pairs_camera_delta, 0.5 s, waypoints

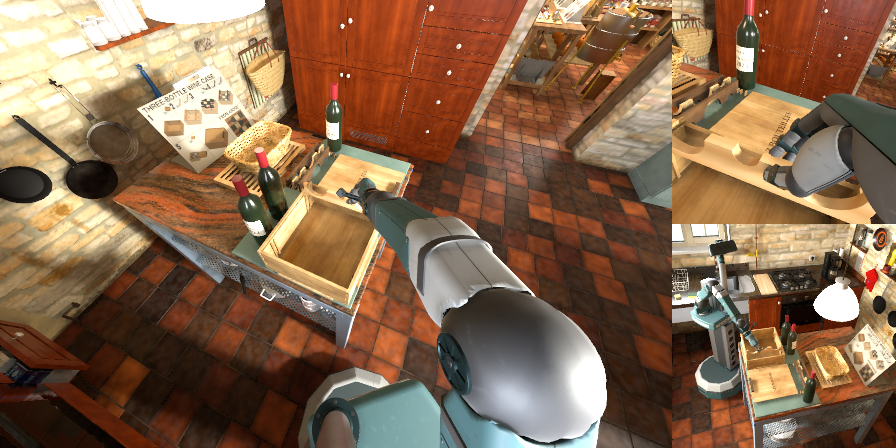R 49 -84 728, -44 24 87, 44 -78 44, 8, tips 16 35 124, 21 58 126, 4 58 125. Base. Head 75 55. Camera 1642, 0 -57 -82

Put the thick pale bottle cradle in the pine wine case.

position x=+1 y=+6 z=+9 rotation rx=+0.2 ry=+0.0 rz=+1.0 grip=-8 thumb thumb_x=+2 thumb_y=+18 thumb_z=-6 index index_x=-1 index_y=-11 index_z=-4 middle middle_x=+1 middle_y=-6 middle_z=-3 | base forward=+0 left=+0 turn_left=+0.0 | head pan=-0.1 tilt=-0.1
